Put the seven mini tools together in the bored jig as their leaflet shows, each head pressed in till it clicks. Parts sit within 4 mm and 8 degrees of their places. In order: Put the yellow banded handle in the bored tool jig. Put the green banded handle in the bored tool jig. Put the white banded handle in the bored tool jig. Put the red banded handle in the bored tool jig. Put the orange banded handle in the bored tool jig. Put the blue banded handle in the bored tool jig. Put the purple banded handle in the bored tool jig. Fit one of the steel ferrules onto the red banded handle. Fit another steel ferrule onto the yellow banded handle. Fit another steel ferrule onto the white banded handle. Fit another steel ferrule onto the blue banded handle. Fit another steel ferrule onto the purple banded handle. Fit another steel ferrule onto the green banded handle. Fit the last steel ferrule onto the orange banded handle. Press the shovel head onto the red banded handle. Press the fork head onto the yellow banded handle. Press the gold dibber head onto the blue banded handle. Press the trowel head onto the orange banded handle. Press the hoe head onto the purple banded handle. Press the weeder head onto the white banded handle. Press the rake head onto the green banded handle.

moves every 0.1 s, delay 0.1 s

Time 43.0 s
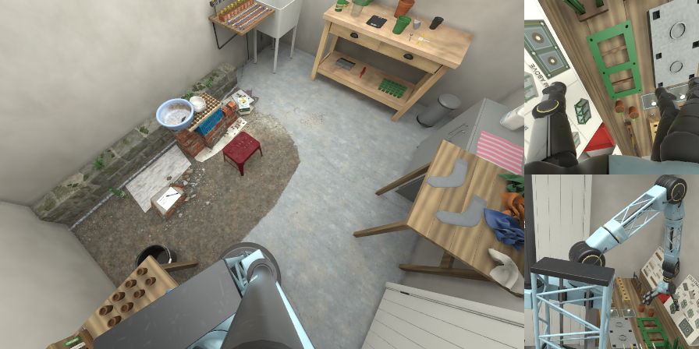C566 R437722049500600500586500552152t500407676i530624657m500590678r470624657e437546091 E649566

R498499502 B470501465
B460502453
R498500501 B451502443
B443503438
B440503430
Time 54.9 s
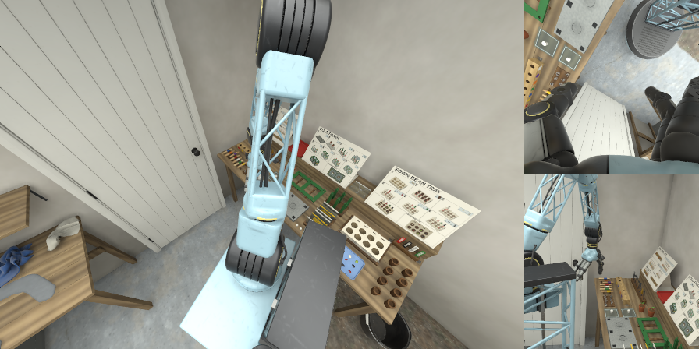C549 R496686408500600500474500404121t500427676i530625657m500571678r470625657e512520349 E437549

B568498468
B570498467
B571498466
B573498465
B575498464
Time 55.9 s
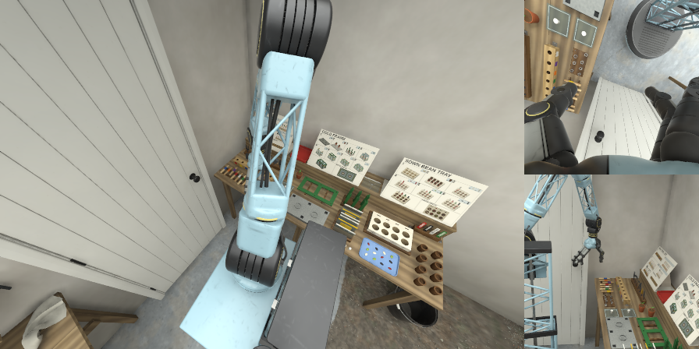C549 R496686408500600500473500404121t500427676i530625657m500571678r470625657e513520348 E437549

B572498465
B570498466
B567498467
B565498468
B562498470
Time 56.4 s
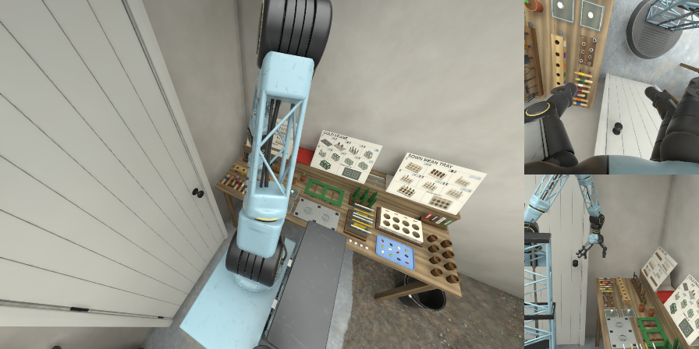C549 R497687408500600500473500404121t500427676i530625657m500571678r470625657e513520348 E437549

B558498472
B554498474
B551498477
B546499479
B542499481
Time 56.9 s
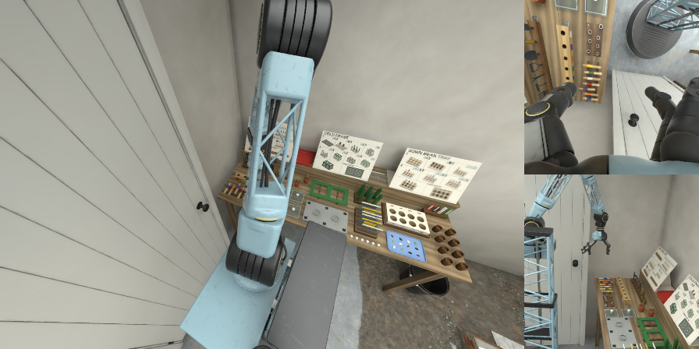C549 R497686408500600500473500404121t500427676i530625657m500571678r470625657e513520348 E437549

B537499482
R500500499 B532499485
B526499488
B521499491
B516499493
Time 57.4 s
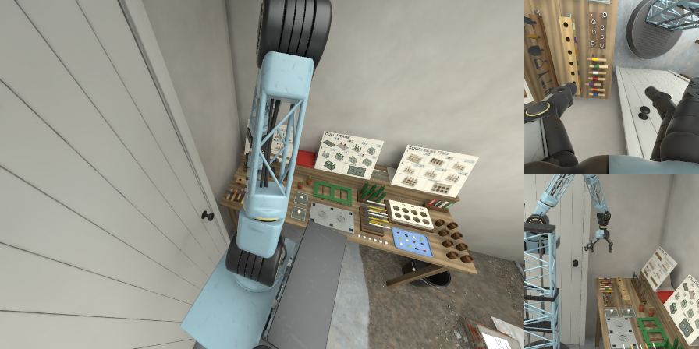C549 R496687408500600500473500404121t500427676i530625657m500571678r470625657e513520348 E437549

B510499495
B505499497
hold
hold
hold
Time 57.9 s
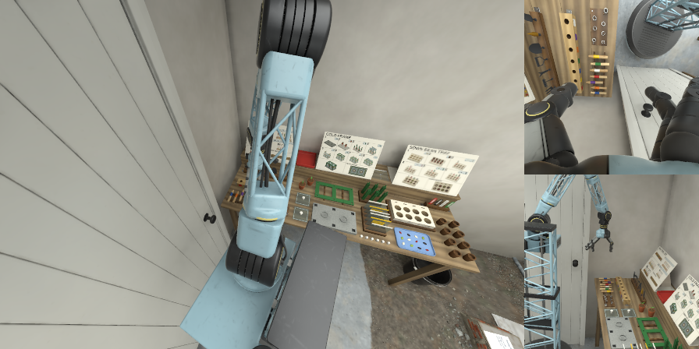C549 R496687408500600500473500404121t500427676i530625657m500571678r470625657e513520348 E437549

hold
B500500500
R500503500e500503500
R500507500e500508500
R500512500e500512500
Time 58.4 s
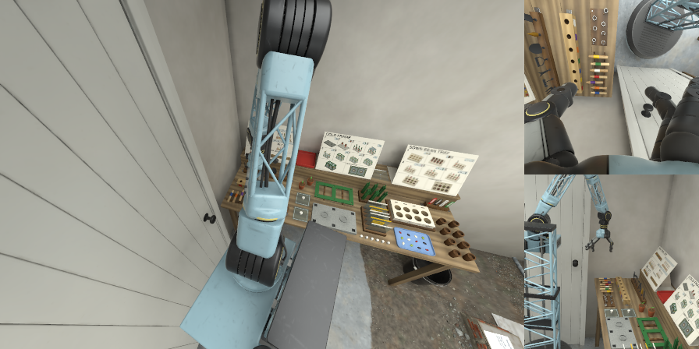C549 R496687408500600500473500404121t500427676i530625657m500571678r470625657e513520348 E437549

R500515500e500516499
R500519500e500520500
R500523500e500522501
R500526500e500524504
R500525499e500523503
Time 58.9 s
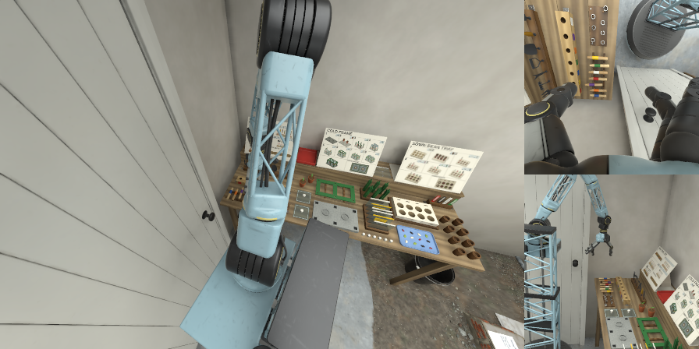C549 R496687408500600500473500404121t500427676i530625657m500571678r470625657e513520349 E437549

R500523499e500522502
R500521499e500521501
R500519500e499520500
R500520500e499520500
R500520500e500520499
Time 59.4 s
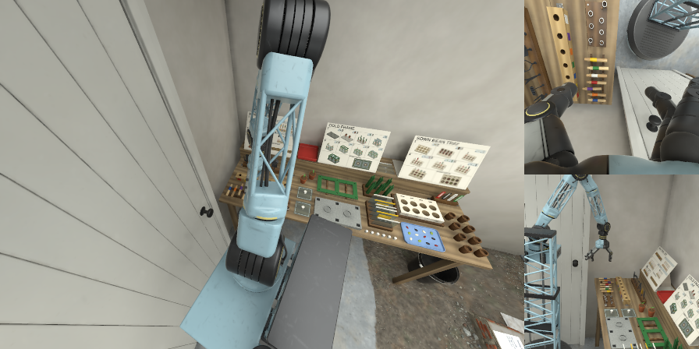C549 R496688408500600500473500404121t500427676i530625657m500571678r470625657e513521350 E437549

R500521500e500521500
R500520500e500520499
R500521500e500521500
R500520500e500521499
R500521500e500521500
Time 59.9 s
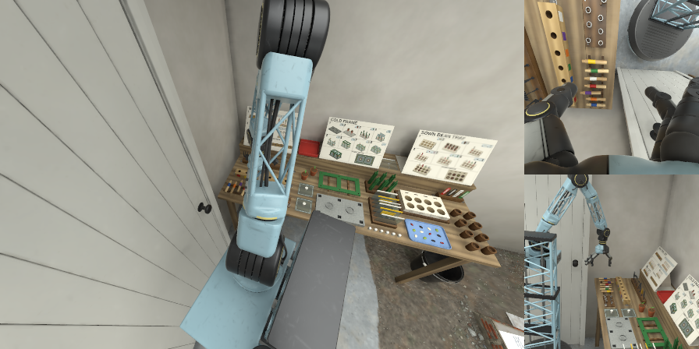C549 R496688408500600500473500404121t500427676i530625657m500571678r470625657e513521350 E437549

R500520500e500521500
R500520500e500520499
R500520500e500521499
R500521499e500521500
R500522500e500521501
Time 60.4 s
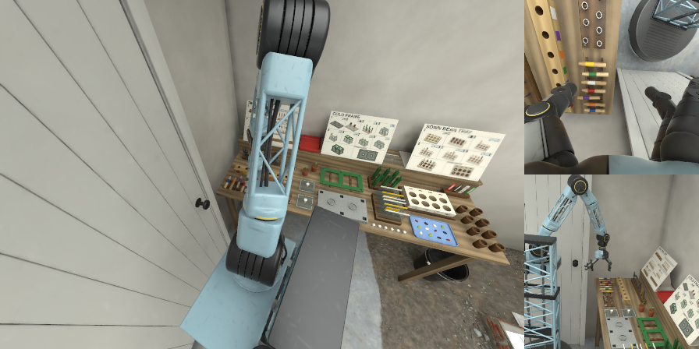C549 R496688408500600500473500404121t500427676i530625657m500571678r470625657e513521350 E437549

R500521500e500521501
R500519500e500520499
R500519499e500520499
R500520499e500520499
R500521500e500521500
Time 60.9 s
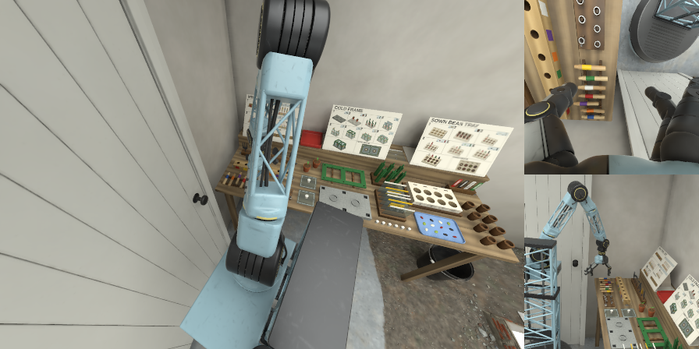C549 R496688408500600500473500404121t500427676i530625657m500571678r470625657e513521350 E437549

R500521500e500521500
R500521500e500521500
R500520500e500521499
R500517500e500520497
R500513500e500517495
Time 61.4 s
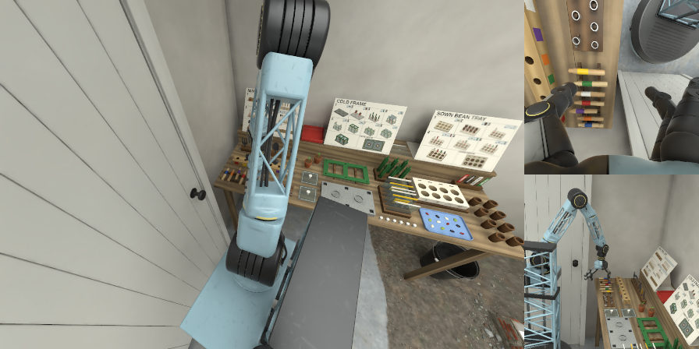C549 R496688408500600500473500404121t500427676i530625657m500571678r470625657e513521349 E437549

R500509500e500512497
R499505500e500506499
hold
R500501500
hold
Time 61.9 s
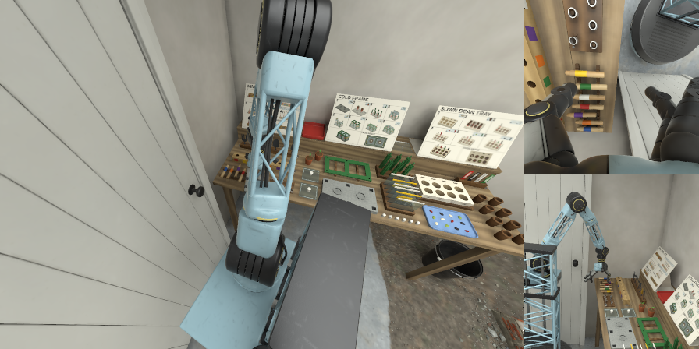C549 R496686408500600500473500404121t500427676i530625657m500571678r470625657e513520348 E437549

hold
hold
R497503506500500498500
R493506514499500496500
R486512526496499490500e484518532
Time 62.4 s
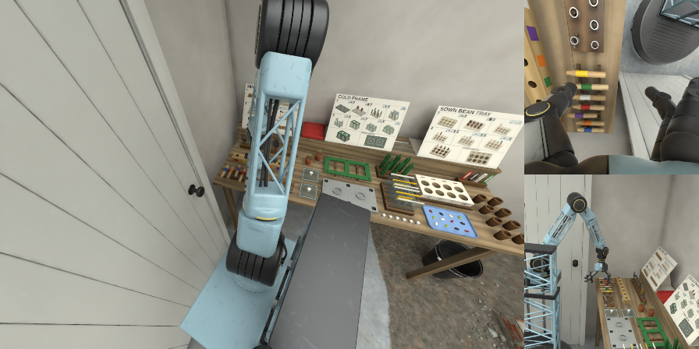C549 R495687410502600500474500404121t500427676i530625657m500571678r470625657e512520349 E437549

R483517534495499485500e482529547
R482523535495499483500e477535552
R484527531495499483500e469538549
R489525521497499487500e469532537
R494519510499500492500e478521522
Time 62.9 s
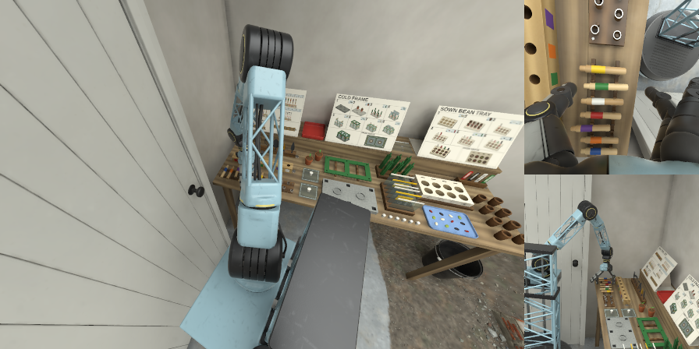C549 R488698425527596490475497403121t500427676i530625657m500571678r470625657e502535371 E437549

R499511502500500496500
R500506500500500498500
hold
R500501500
hold
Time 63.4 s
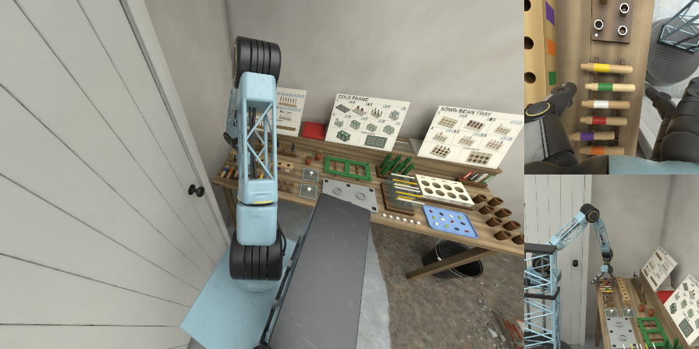C549 R487702427533594489474498403121t500427676i530625657m500571678r470625657e496542378 E437549

hold
R500506501
R500512501
R499517501
R499519500
R500516499
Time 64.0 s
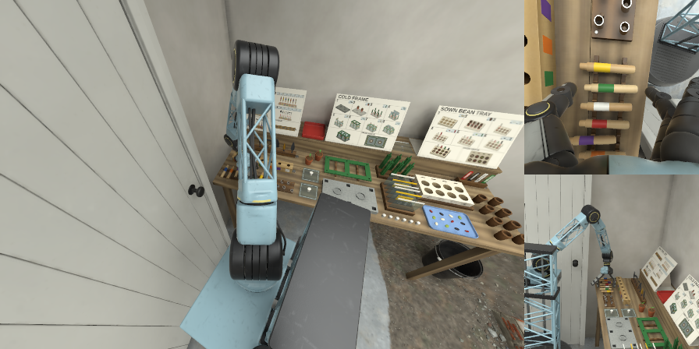C549 R487707427533594489475498403121t500427676i530625657m500571678r470625657e495544381 E437549

R500511500t500504500m500499500
R500506500t500508500m500496500
R500503500t500506500m500492500
R500501500t500505500m500490500
Rt500506500m500496500
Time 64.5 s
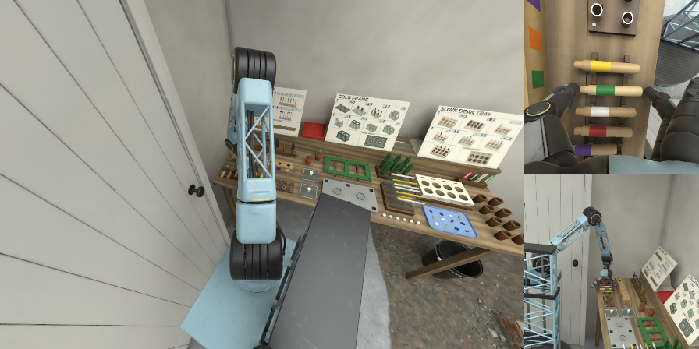C549 R487712427533594489475498403112t500432676i530625657m500567678r470625657e494548384 E437549

Rt500498500m500500499
Rt500499500i500499501m500495500r500499501
Rt500502501i500495504m500488501r500495504
Rt500507501i500491507m500485501r500491507
R500499500i500492506m500488501r500492506
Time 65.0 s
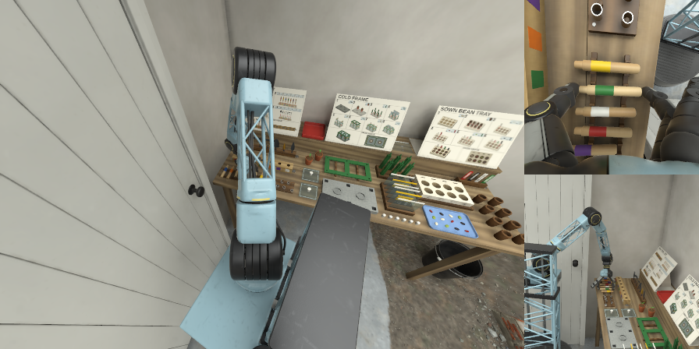C549 R487712427533594489475498403107t500432676i530623659m500562678r470623659e494548384 E437549

R500494500t500512501i500492506m500486500r500492506
R500489500t500512500i500492505r500492505
R500486500501500501500i500492505r500492505
R501488500501500504500t500510500i500492505r500492505
R503492502503501513500i500492505m500485500r500492505e523486487
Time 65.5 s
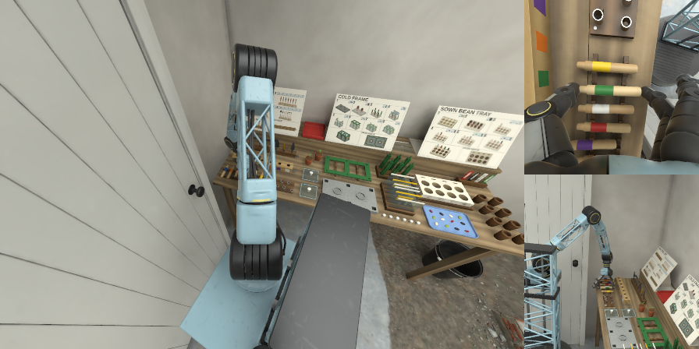C549 R487708428532594490475498403104t500433676i530609668m500561678r470609668e495545381 E437549

R506496504505501520500i500492505r500492505e535486485
R506498505505501521500i500491504r500491504e544491488
R505501504504502518500e544497492
R503507503503501511500t500510501i500495502r500495502e532504500
R501513501
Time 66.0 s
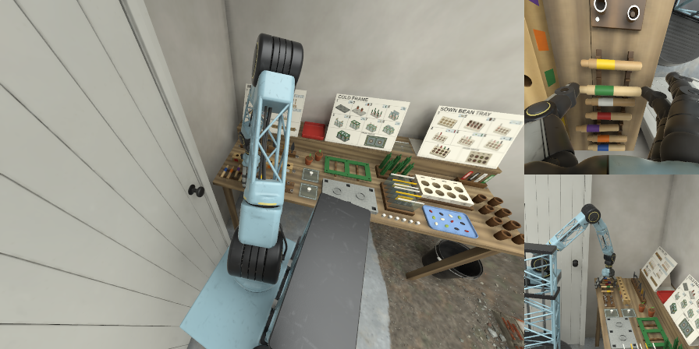C549 R488707429504600497473498404104t500433676i530597675m500561678r470597675e511540375 E437549

R499514500500500502500
R500510500
R501505499
hold
hold
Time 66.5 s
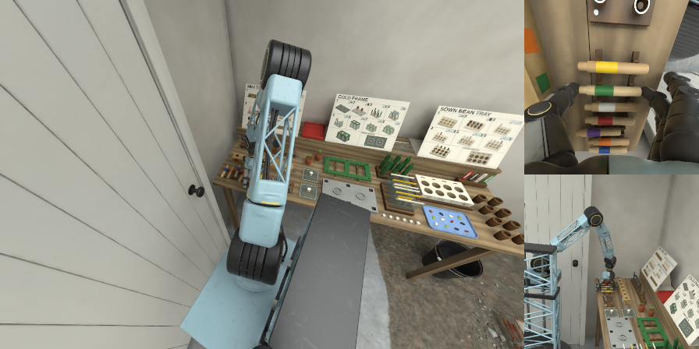C549 R489712430499600497473497404104t500433676i530595676m500561678r470595676e515544379 E437549

R500499500
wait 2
Rt500505500m500492500
Rt500501500m500500501
R500500500t500499500m500501500
hold
Rt500499501m500500499
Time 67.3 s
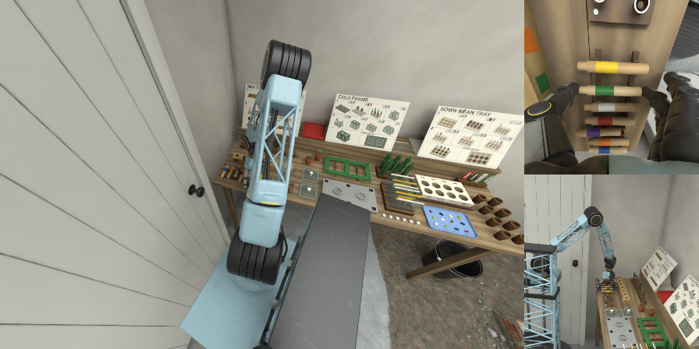C549 R489712430499600498473497404108t500432676i530595676m500563679r470595676e515544378 E437549

Rt500498501m500501500
Rt500494501i500502499m500505500r500502499
Rt500490500i500514493m500509500r500514493
Rt500491500i500520489m500510500r500520489
Rt500494499i500517490r500517490
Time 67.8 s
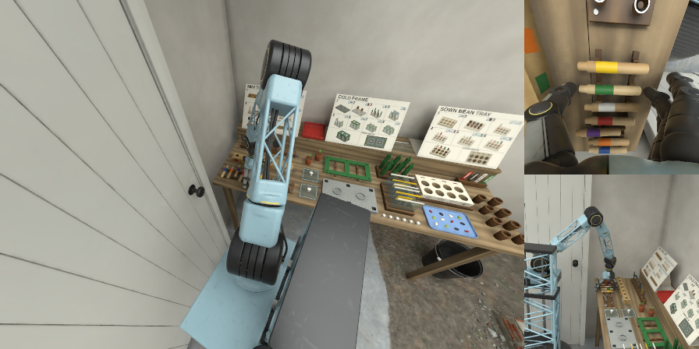C549 R489712430499600498473497404122t500425677i530603672m500570678r470603672e515544379 E437549

R500497500i500515489r500515489
R500491500i500511491r500511491
R500487500t500500499
R500486499t500502500i500504496r500504496
R500489500t500502500i500502498r500502498
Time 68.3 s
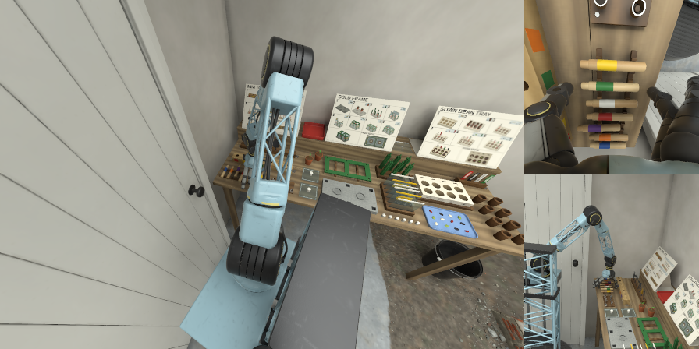C549 R489708430499600498473498404130t500421676i530623658m500574678r470623658e516542377 E437549

Rt500502500
R500499500
Ri500501500r500501500
hold
R500499500500503500500t500503500m500497500
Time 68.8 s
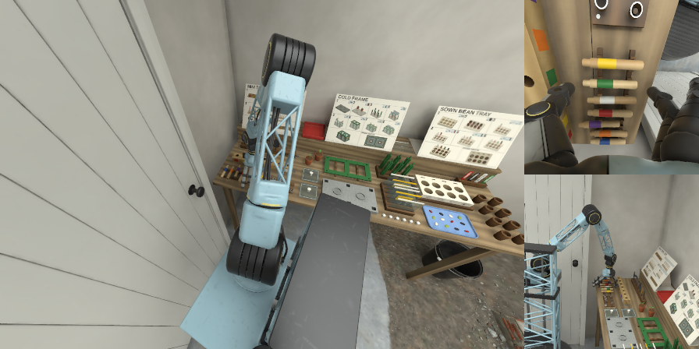C549 R489706430499600498473497404128t500423676i530625656m500574678r470625656e516540375 E437549

R500498500500508500500t500506500m500494500
R501496500500517500500t500509500m500491500
R501494501500527499500t500510500m500489500
R503494502499535499500t500508500m500489500
R503494502499541499500t500506500m500489500
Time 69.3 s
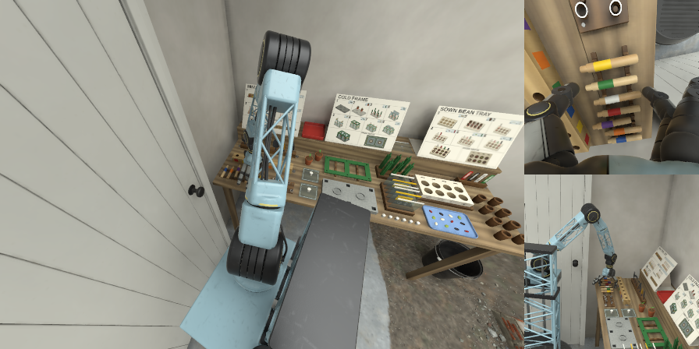C549 R489704430499600498444498417108t500432676i530625657m500564678r470625657e513539374 E437549

R505495503499543499500t500506500m500489500
R504495503499543499500t500507500m500489500
R504496503499543499500t500508500m500488500
R505497503499544499500t500509500m500488500
R505498503499544499500t500509500m500488500
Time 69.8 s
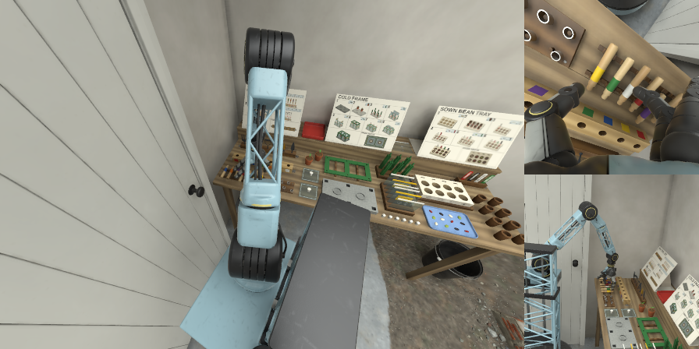C549 R492702432498600497401498484082t500441676i530625657m500547678r470625657e504536372 E437549

R504498503499543499500t500508500m500488500
R504498502499543498500t500509500m500489500
R504498502498543498500t500510500m500489500
R504498502498543499500t500511500m500489500
R504499503499543499500t500512500m500488500
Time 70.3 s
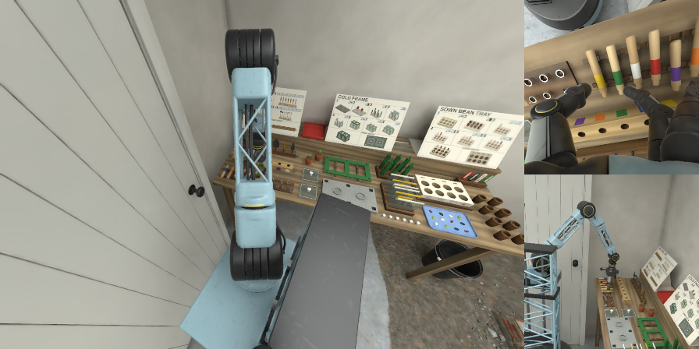C549 R494701433498600496422501562052t500454676i530625657m500529678r470625657e494536372 E437549

R504499503499543498500t500512500m500494500
R504499503498543498500t500512500m500495500
R505499503498543498500t500513500
R505499502498543498500t500513500
R504499502499543498500t500503499i500499500m500495498r500499500
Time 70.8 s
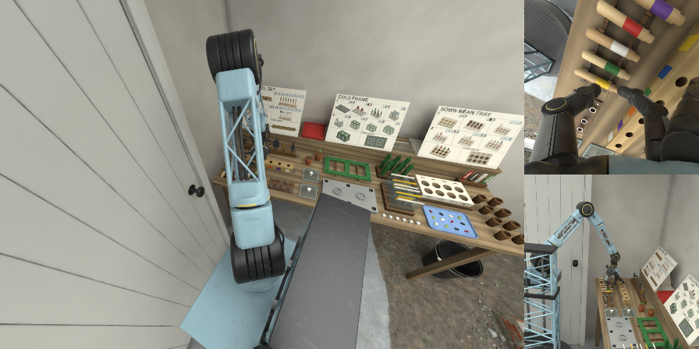C549 R496700435497600495493504600025t500471676i530625657m500520678r470625657e484537372 E437549

R504500503499543498500t500501500m500500499
R505500503498544498500t500503500i500501499m500501500r500501499
R505500503498544498500t500504499i500503497m500498499r500503497
R505500503498543498500t500507498i500501499m500492498r500501499
R505501503498543498500t500502500i500504497m500501501r500504497
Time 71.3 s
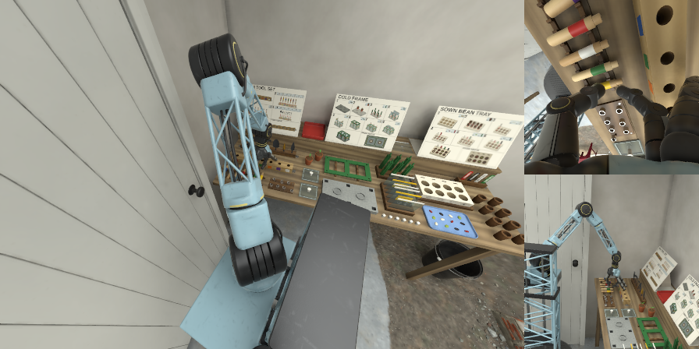C549 R499700436497600495569506572017t500477676i530621660m500517677r470621660e474540374 E437549

R505502504498543498500t500502500i500504497m500499500r500504497
R505503504498543498500t500499501i500505496m500505502r500505496
R505504503498542497500m500503501
R505505503499539497500
R503505502499530498500
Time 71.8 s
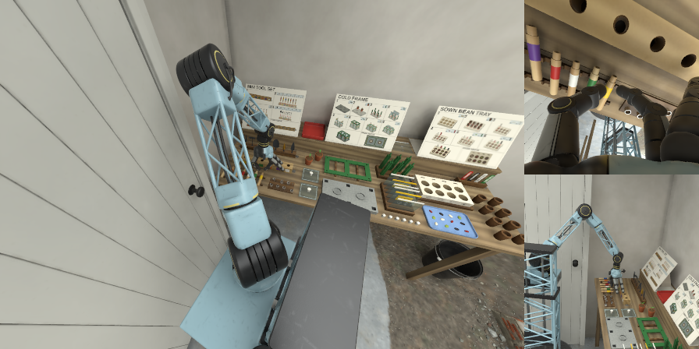C549 R502702438496600494600504500016t500479676i530624657m500518678r470624657e463547377 E437549

R502504500499519499500
R501502500500510499500e492506501
R500501500500504500500
R499500500500502500500
R501500500
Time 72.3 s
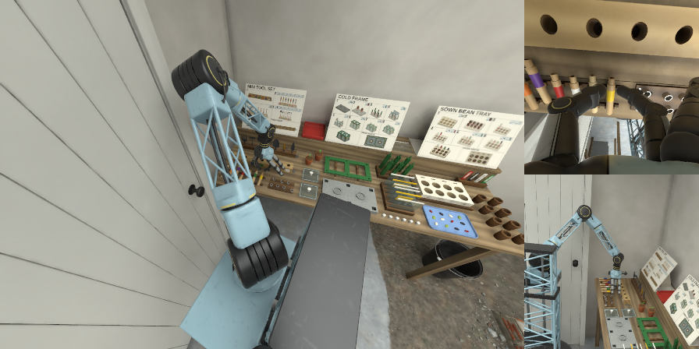C549 R502703439496600494596503474017t500479676i530625657m500519678r470625657e459550378 E437549

hold
hold
R500500500
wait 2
R499507500
R499515500
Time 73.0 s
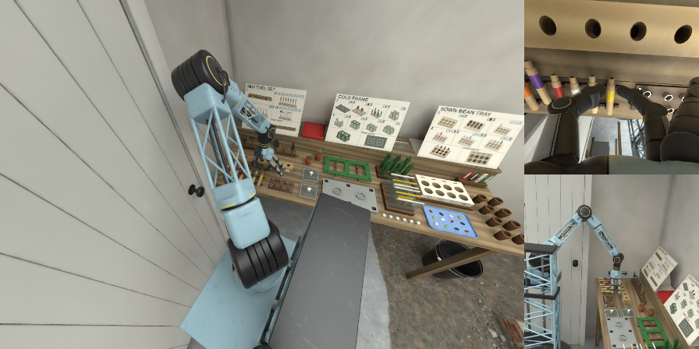C549 R502703439496600494596503473017t500479676i530625657m500519678r470625657e458551378 E437549

R499521500
R499523499
R500519499500501500500
R500512499
R500505500
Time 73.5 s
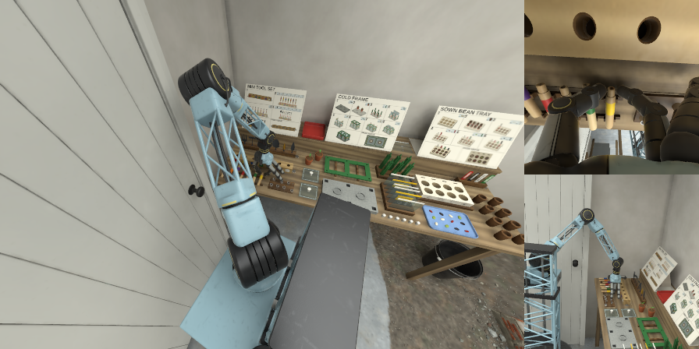C549 R502713439496600494596502472016t500479676i530625657m500518678r470625657e459557383 E437549

hold
hold
R499500500m500502501
R499496500t500501500m500500501
R500496499t500505500m500496500
Rm500494500
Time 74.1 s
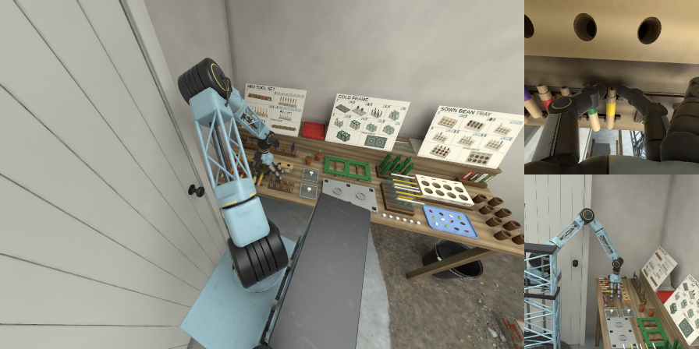C549 R502713439496600494596502472017t500479676i530625657m500519678r470625657e459556383 E437549

Rt500505500m500494500
Rt500501499m500497499
Rt500505498i500497503m500492496r500497503
Rt500509496i500493506m500486493r500493506
Rt500510496i500493506m500485493r500493506
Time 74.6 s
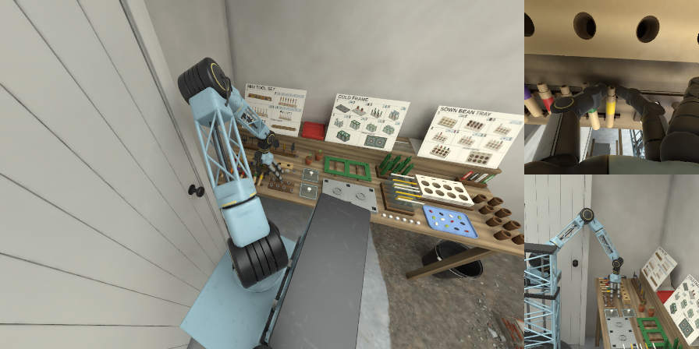C549 R502712438496600494596503472009t500482676i530623658m500514678r470623658e459556383 E437549

Rt500511496i500492506r500492506
Ri500492506m500487495r500492506
Ri500492506r500492506
Ri500492505r500492505
Ri500492505r500492505
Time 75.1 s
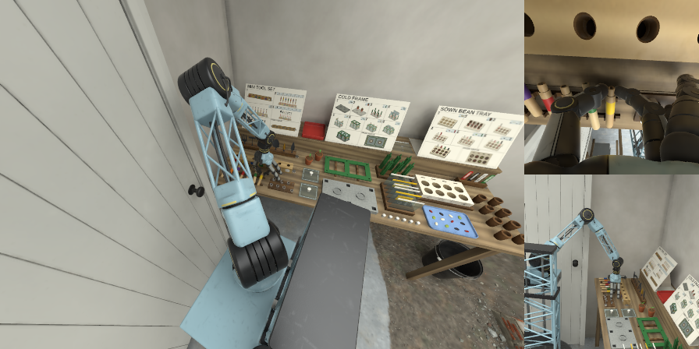C549 R502712438496600494596503472007t500483676i530611668m500514677r470611668e459556383 E437549

R500498500i500493504r500493504
R500493500i500492504r500493504
R500487500501499499500
R498478500505499496500i500494503r500495503
R496472501510498492500i500494503r500496502
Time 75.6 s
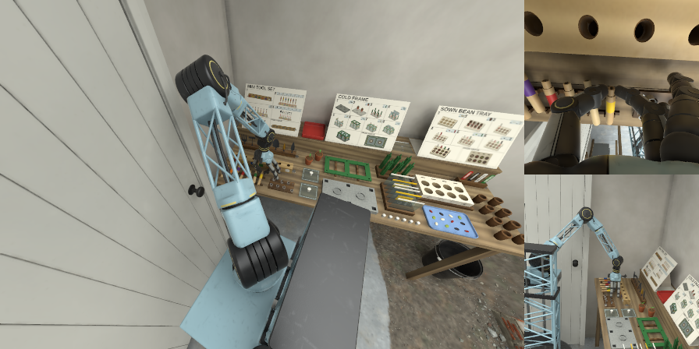C549 R502709438497600496596502473007t500483676i530600674m500514677r470601674e459554381 E437549

R492466503517495487500
R489464506522493484500
R488467508523493485500e480471455
R488476508520494488500r500499500
R490483508518495490500
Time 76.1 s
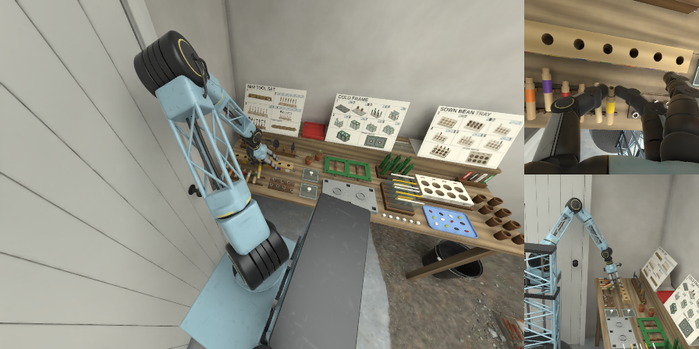C549 R498691442517594530597488481007t500483676i530595676m500514677r470597676e450538361 E437549

R491485508517495491500r500498500
R492486507516495493500e542480495
R490488507514495496500e536487499
R490489508514495497500e523493501
R490490509514495498500e511498503
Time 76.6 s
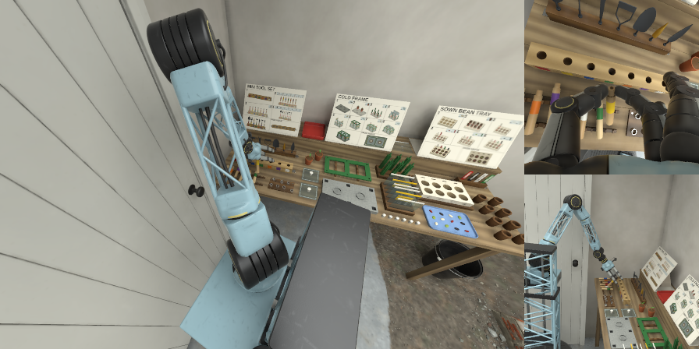C549 R493684447525579556597480485007t500483676i530595677m500514677r470595676e464528354 E437549

R488490510517495498500e502503506
R485488515522493499500e492511511
R481488518526492501500e479520518
R478490520527492504500e468529523
R478492521527492506500e467537529
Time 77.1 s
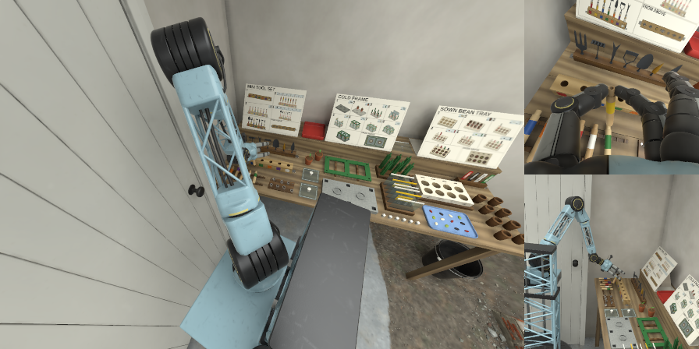C549 R485677455517552584598484490007t500483676i530595677m500514677r470595676e462531359 E437549

R478494522527492508500e475543536
R479496523527493509500e483548541
R483500519520495507500
R489503512511497504500
R495502505
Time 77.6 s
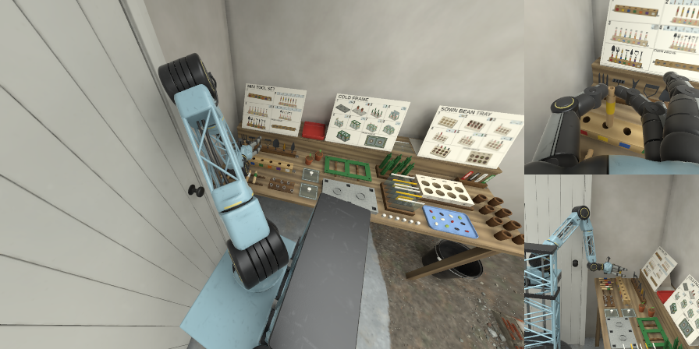C549 R473674466502516599600499498007t500483676i530595677m500514677r470595676e451551374 E437549

R499502502502499500500
R500501502
R500500501501500500500
hold
hold
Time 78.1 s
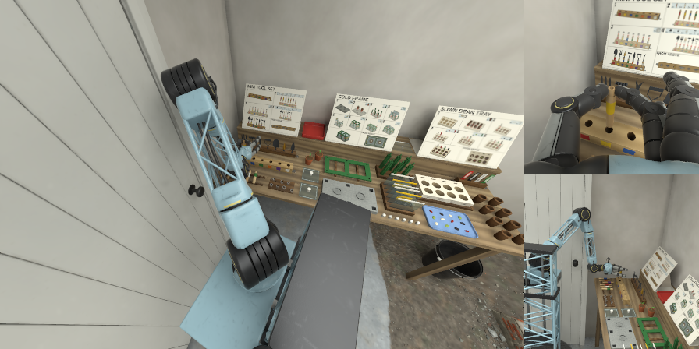C549 R472674468501513599600500499007t500483676i530595677m500514677r470595676e450554377 E437549

Rt500511496m500488496
hold
R500501501
R500510502501500500500
R500521502502500501500
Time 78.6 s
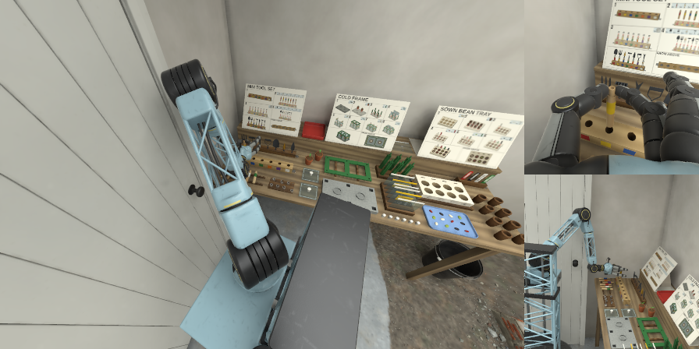C549 R472675468501512599600500499007t500484675i530595677m500515678r470595676e450555377 E437549

R500522502m500486495
R500516501
R500512499
R500514499
R500516500
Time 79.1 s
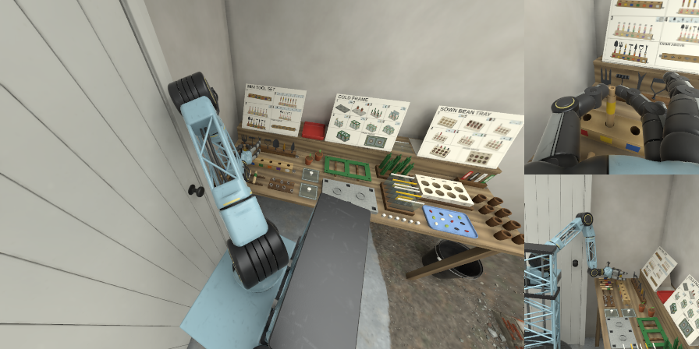C549 R472684469501511599600501499007t500484675i530595677m500515678r470595676e448564384 E437549

R500518500
R500514500
R500509500
R500504499
hold
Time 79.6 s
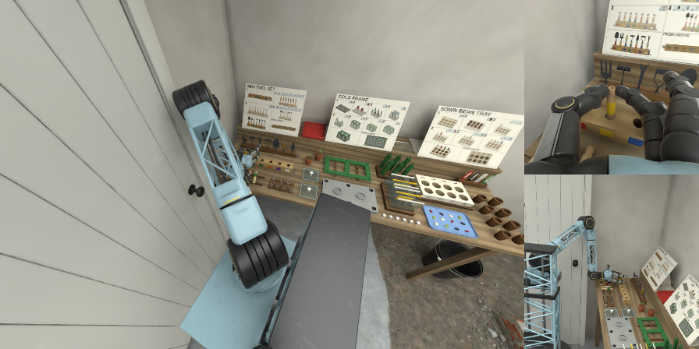C549 R472691469501511599600501499007t500484675i530595677m500515678r470595676e447572388 E437549

R500500500
hold
Rt500508497m500489496
Rt500503499m500496499
Rt500499500m500501500
hold
Rt500499500
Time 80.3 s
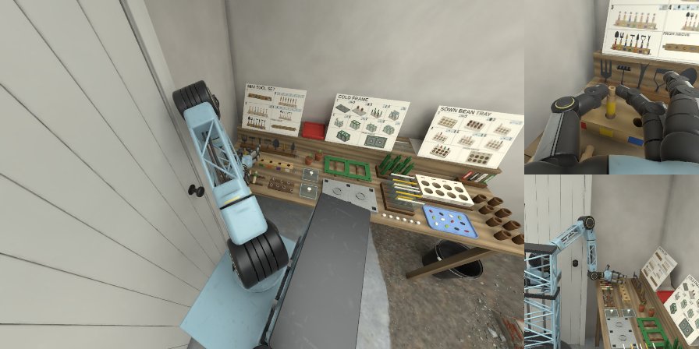C549 R472691469501511599600501499009t500483676i530595677m500516678r470595676e447572388 E437549

Rm500500499
Rt500497500i500502499m500502500r500502499
Rt500494500i500510495m500506500r500510495
Rt500494500i500517491r500519489
Rt500496500i500520488r500520488
